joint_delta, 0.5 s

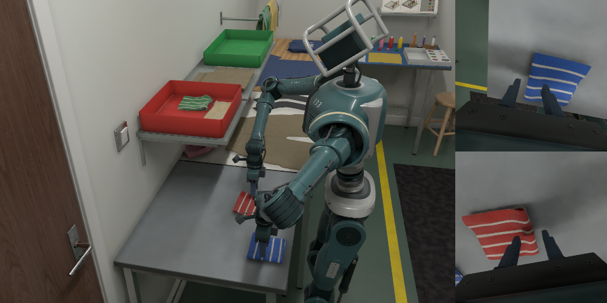R joints 76 25 -118 104 -113 61 87, 356 -85 42, 0 1 -100, 1 -100 -1, 44. L joints 73 68 -123 129 -131 60 75, 252 275 60, 0 1 -100, 1 -100 -1, 43. Torso joints 506. Base. Camera 87 1351 1095, 22 -83 -51, -97 -24 -3

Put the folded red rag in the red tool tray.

R484489498477493491496500 B500500500
